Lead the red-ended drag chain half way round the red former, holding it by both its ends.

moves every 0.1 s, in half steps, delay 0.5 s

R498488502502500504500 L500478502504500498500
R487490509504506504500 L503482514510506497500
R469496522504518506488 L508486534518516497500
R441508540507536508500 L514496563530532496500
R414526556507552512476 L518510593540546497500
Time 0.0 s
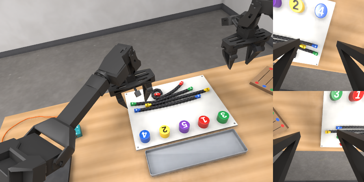C546 R576612378501600499404501471066 L483622352499600498404499472066

R398544565509562511500 L521526609546556497500
R392556569509566511476 L522540613546558497500
R394566571511566511500 L522548613546556497500
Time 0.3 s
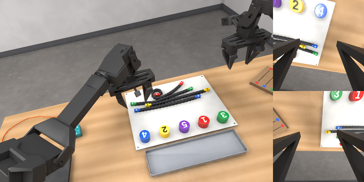C546 R576612378501600499404501471066 L483622352499600498404498472066

R398572571511564511500 L521554609544554495500
R404576568511560511500 L523558605544552495500
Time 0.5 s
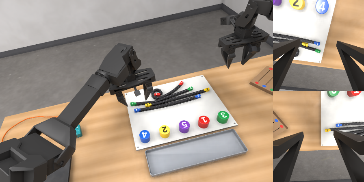C546 R573613380500600500402500480054 L484622355499600504402500479066

R408580566511558511500 L523556603542552495500
R414576562509554511500 L522548597542548493500
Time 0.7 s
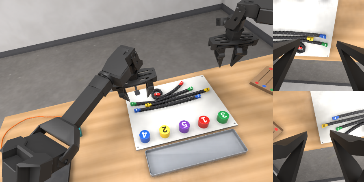C546 R566617385499600501400499498036 L486625363501599514400502496066

R421568555509548511500 L520536587538542493500
R435552544509536509500 L517518575534532492500
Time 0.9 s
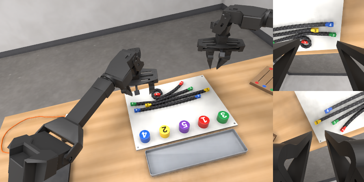C546 R558623390497600503402497518021 L488629372505596526401502513066

R448534536507526508500 L514506559526522494500
R464516524506516506500 L511496541520514495500
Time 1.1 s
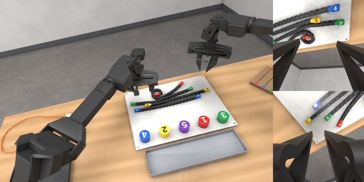C546 R551631395496600506407494535021 L489635380511593535404500529066

hold
L507478516
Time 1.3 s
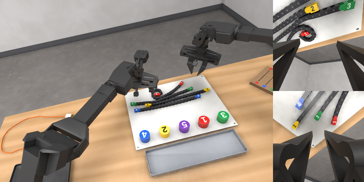C546 R545638400495600508414492550021 L491641387517589542410497543066

hold
hold
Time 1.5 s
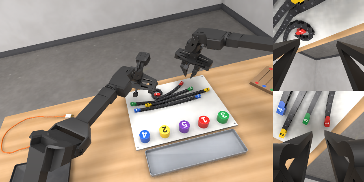C546 R540645403495599510421490560021 L492645393523585547415494552066

R488486507504502506500 L505480512
R487494509502502506500 L507488514504502498500
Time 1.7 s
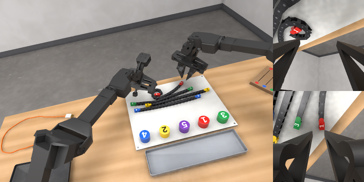C546 R537648405495599510425489565021 L493648396526583550417492556066

R485504511 L509496517504504500500
R485512511500502506500 L509502521504506500500
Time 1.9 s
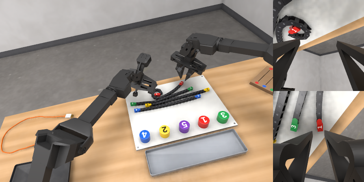C546 R536649406495599511425489566021 L493648397527582551418491557066

R489518511500502506500 L509504521
R493520509500502504500 L510502523
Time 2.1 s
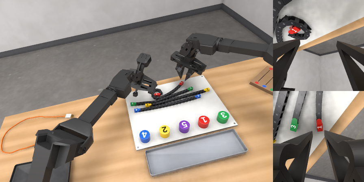C546 R536649406495599511426489566021 L494648397527582551418492557066

R497516508 L507496522
R498514506500502502496 L505490520
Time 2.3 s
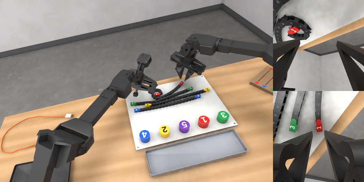C546 R536650406495599511426489566021 L494649397527582551418491557066

R500508504 L505486516
L503482514
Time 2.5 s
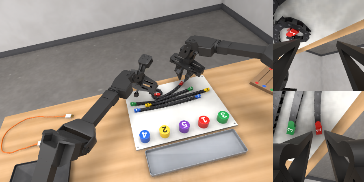C546 R535653406494599510426489566021 L495651398527582550420491559066

R498496504 L503480512
hold
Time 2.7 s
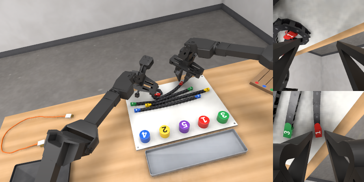C546 R535655406494599510426489567021 L495653399527582550420491559066

R498492504502500502495
hold
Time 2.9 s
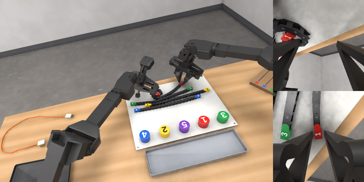C546 R535657406494599509426489567017 L496655400527582550420491559066

R496492504502500502496
hold
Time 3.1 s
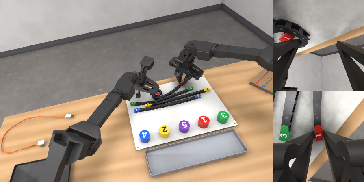C546 R535658406494599509426490567017 L496655401527582550420491559066

hold
hold
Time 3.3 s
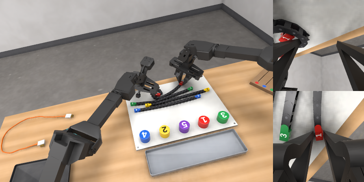C546 R535658406494599509426490567014 L496656401527582550420491559066

R496492504502500502497
hold
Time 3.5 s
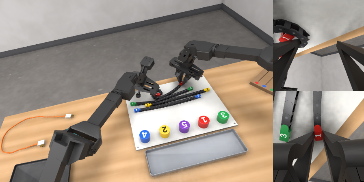C546 R535658406494599509426490567012 L496656401527582550420491559066

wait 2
R496490504502502504500 L493466511504498500500
R496488506 L485458509504496500500
R497482508504508504500 L470452508502494502500
R497476510504512504500 L460448509500492502500
R499476512504518504500 L450448505498492504500
R499476512504520504500 L444448508496492504500
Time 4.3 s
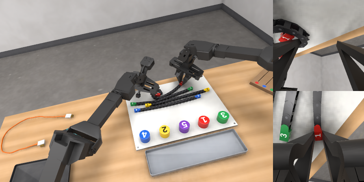C546 R535658406494599509426490567012 L496656401527582550420491559066

R499476512504524504500 L443450510496492504500
R499476512504524504500 L447450510498492504500
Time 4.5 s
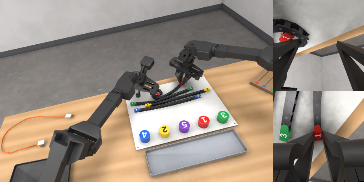C546 R535658406494599509426490567012 L496655401527583549420491559066

R497478512504524502500 L453448511500494502500
R497478512504520502500 L455448513502494502500
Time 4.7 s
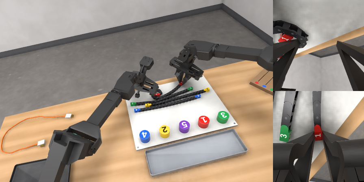C546 R535658406494599509428490569012 L494656400525584548419491558066

R499482510 L461448513
hold
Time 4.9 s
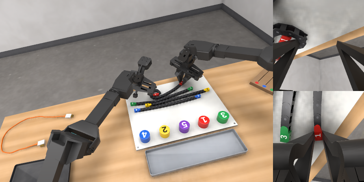C546 R535658407495599509432490573012 L491655400523586546418491557066

R505482516 L473448516506496500500
hold
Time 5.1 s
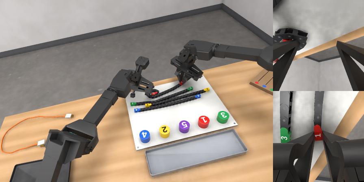C546 R535657407495599510437489577012 L488655399521587544418492556066

hold
hold
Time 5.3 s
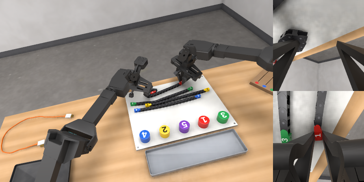C546 R535657407496599510442489581012 L487655399520588542417492556066

hold
hold
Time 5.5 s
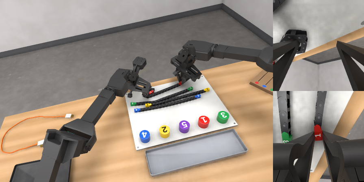C546 R535657406496599510444489582012 L485656399519589542417492555066

hold
R505482514504510504500 L483454517508500499500
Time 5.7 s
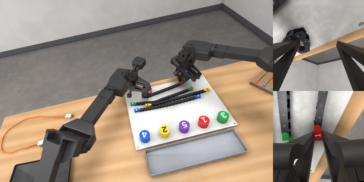C546 R535657406496599511444489582012 L484656398518589541417492555066

R505484514504518504500 L471458518506500502500
R505484514504526504500 L457454519504500504500
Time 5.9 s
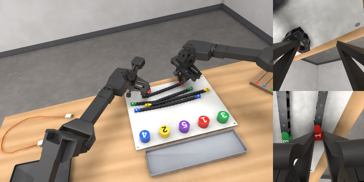C546 R535657407497599511444489582012 L483656399518589541416492554066

R507484514504528502500 L447448518504500506500
R507484514504526502500 L439448516502498506500
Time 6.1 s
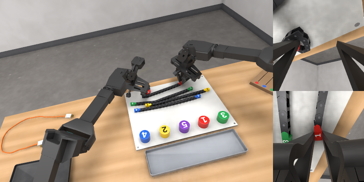C546 R535657407497599511444489582012 L483656399518589541416492554066

R509484515502524502500 L431448517500496506500
L419448517498494506500
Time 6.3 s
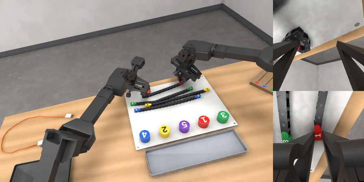C546 R535657407497599511444489582012 L483655399518590541416492554066

R516484525504512500500 L409448518498490506500
R514482525504508502500 L413452516496488504500
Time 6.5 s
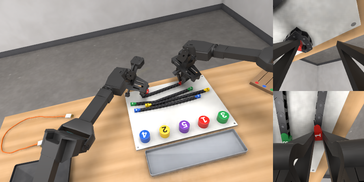C546 R535657407497599511450489586012 L482655399517590540417491555066

L417456512496490506500
L414460510496490506500
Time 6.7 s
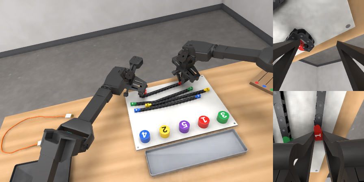C546 R534657406497599511456489589012 L480655398516591539417491555066

R518482529 L423462511498490506500
L429462513
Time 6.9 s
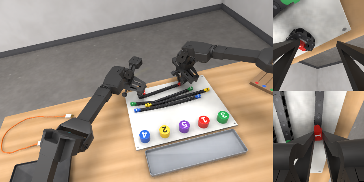C546 R534657405498599511460489591012 L478655398514592536418491556066

hold
L431462521504494504500
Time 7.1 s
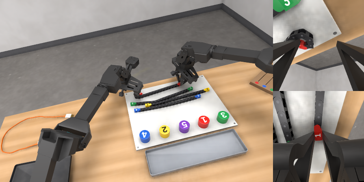C546 R533657405498599511461489591012 L475655397513593533416492554066

hold
hold
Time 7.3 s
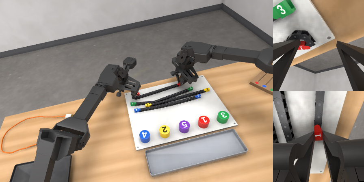C546 R533657405498599511461489591012 L472655396511595530416493553066

hold
R518482529 L453474519504484500500
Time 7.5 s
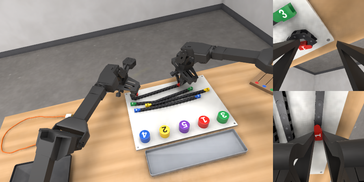C546 R533657404498599511460489591012 L471655395511595529415493553066

R509482521 L471484514502472498500
R505482518 L476486508498456498500
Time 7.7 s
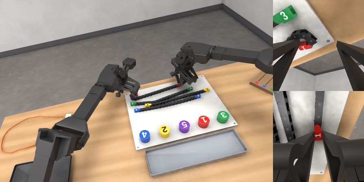C546 R533657404497599511460489591012 L471655395510595528415494553066

R501482514 L484486499498448500500
R499482512 L486486495496452500500
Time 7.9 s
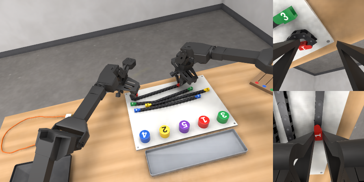C546 R532657404497599511460489591012 L471655395510595528415494553066

R501480512 L478484495496464502500
R507474518 L468482496496478500500
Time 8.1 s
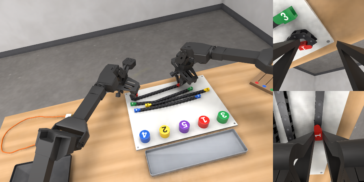C546 R532657404497599511460489591012 L471655395510595528415494552066

R516468523504502504500 L462482499496486500500
R522462531 L452480501496490500500
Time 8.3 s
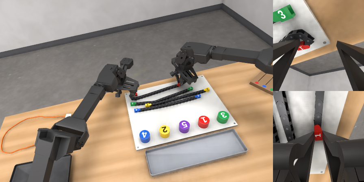C546 R533657405498599511462489592012 L469656395508596528409495542066

R524458536506502506500 L444480502494492502500
R529456538 L440480504496492502500
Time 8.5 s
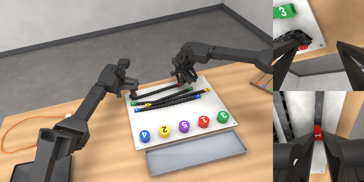C546 R533657405499599511463489592012 L468656394503596527404496527066

R531456542 L436480508496492502500
hold
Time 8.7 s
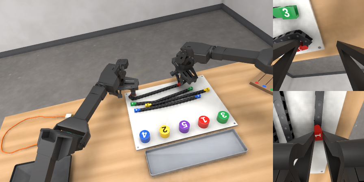C546 R533657405499599511463489592012 L467656393502597525402496520066

R531456544 L437478514500492504500
hold
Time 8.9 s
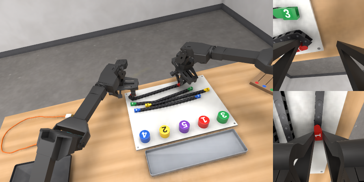C546 R533657404498599511462489592012 L467656393502597524402497518066

hold
R514468525506508502500 L471474514504498500500
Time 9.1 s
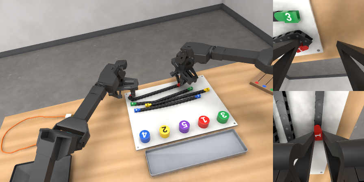C546 R533657404498599511460489591012 L467656392502598522401498517066

R497478508 L499466508506502498500
R492480505 L507450508512518499500
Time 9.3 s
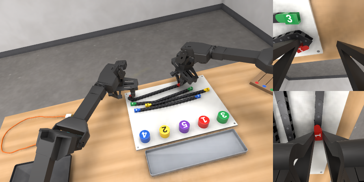C546 R533657404497599511460489591012 L467656391502598520401499516066

R492482505504506502500 L507432508516538505495
L514418507521564511500
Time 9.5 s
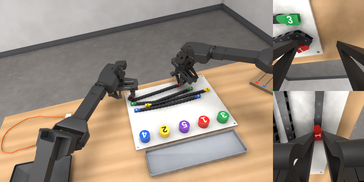C546 R533657404497599511460489591012 L467656391502598520401499516066

L521408509525580514500
L531408510529588514495
